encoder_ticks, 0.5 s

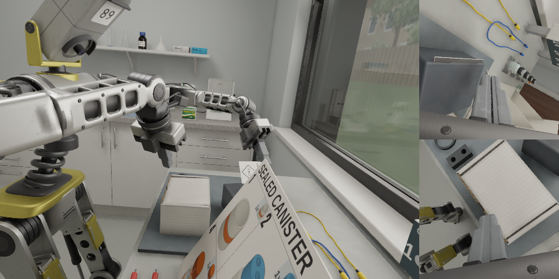R joints 96 60 -83 124 -77 70 -4, 381 -124 190, 14 46 -88, 93 -35 -4, 0. L joints 88 19 -87 57 -68 49 55, 647 4 167, 33 -66 -67, 30 -60 74, 0. Torso joints 448. Base. Camera 497 -713 424, -3 96 -27, 100 5 8
3135,2730,1103,3464,1174,2841,2005,0,3051,2265,1058,2693,1277,2608,2675,0,448,0,0,2048

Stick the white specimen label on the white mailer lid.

3134,2729,1103,3464,1173,2841,2005,0,3115,2345,1006,3030,1241,2565,2853,0,449,0,0,2048
